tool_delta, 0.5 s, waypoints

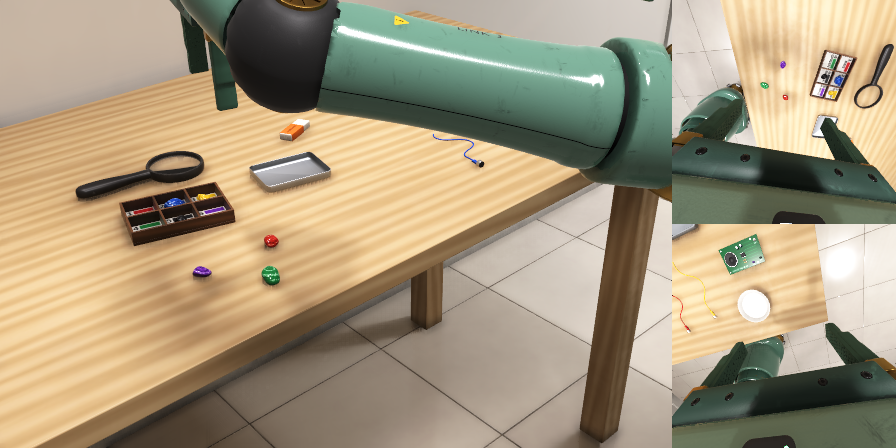R 505 334 1270, 0 100 0, 82 0 57, 110. L -144 291 818, 0 100 1, -37 -1 93, 110. Camera 522, -2 50 87, 100 4 0

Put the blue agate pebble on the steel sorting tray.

R503500584500498500500 L501503585501500500500
